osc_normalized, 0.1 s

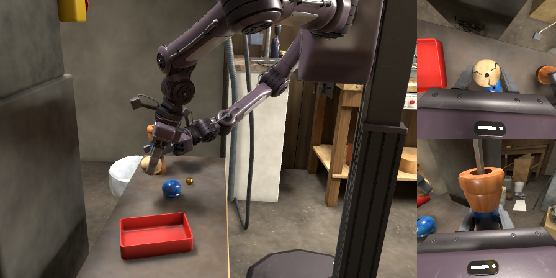R 552 168 793, 62 76 -17, 77 -63 0, 40. L 472 339 829, 30 13 -94, 39 -92 -1, 53. Base. Camera 101 1130 1195, 25 -91 -32, -96 -28 3

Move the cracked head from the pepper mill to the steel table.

[0.000, 0.000, 0.000, 0.000, 0.000, 0.000, 0.45, -0.027, 0.074, -0.108, 0.001, -0.007, 0.067, 0.22, 0.000, 0.000, 0.000]
